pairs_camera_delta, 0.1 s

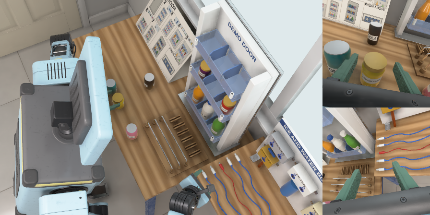R 167 279 1432, 46 -22 86, 60 79 -13, 65. L -232 -43 1811, 79 -30 53, 53 78 -35, 73. Base. Camera 1712, 4 -43 -90

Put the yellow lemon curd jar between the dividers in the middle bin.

R: position x=+0 y=+0 z=+0 | L: position x=+16 y=-6 z=+13 rotation rx=+0.0 ry=-0.1 rz=+0.1 | base forward=+0 left=+0 turn_left=+0.0
